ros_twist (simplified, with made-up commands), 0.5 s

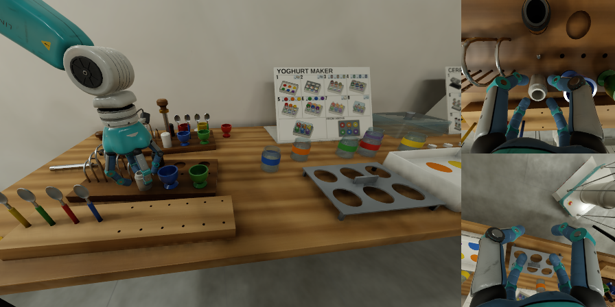R 389 -299 191, 1 1 -100, -2 100 1, 59, tips 0 -36 123, 36 0 123, 0 36 123, -36 0 123. L 342 345 58, 1 1 -100, 94 -33 1, 44, tips 0 29 123, 29 0 123, 0 -29 123, -29 0 123. Base. Head 24 30. Camera 159 37 284, 79 35 -50, 41 -91 0

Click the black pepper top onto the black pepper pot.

right_twist: {linear: {x: 0.000, y: 0.000, z: 0.000}, angular: {x: 0.00, y: 0.00, z: 0.00}}
right_gripper: {position: 0.059}
right_thumb: {thumb_x: 0.000, thumb_y: 0.000, thumb_z: 0.000}
right_index: {index_x: 0.000, index_y: 0.000, index_z: 0.000}
right_middle: {middle_x: 0.000, middle_y: 0.000, middle_z: 0.000}
right_ring: {ring_x: 0.000, ring_y: 0.000, ring_z: 0.000}
left_twist: {linear: {x: 0.021, y: 0.079, z: 0.135}, angular: {x: -0.01, y: 0.01, z: 0.09}}
left_gripper: {position: 0.047}
left_thumb: {thumb_x: 0.000, thumb_y: 0.000, thumb_z: 0.000}
left_index: {index_x: 0.000, index_y: 0.000, index_z: 0.000}
left_middle: {middle_x: 0.000, middle_y: 0.000, middle_z: 0.000}
left_ring: {ring_x: 0.000, ring_y: 0.000, ring_z: 0.000}
cmd_vel: {linear: {x: 0.000, y: 0.000}, angular: {z: 0.000}}
head: {pan: 0.00, tilt: 0.00}
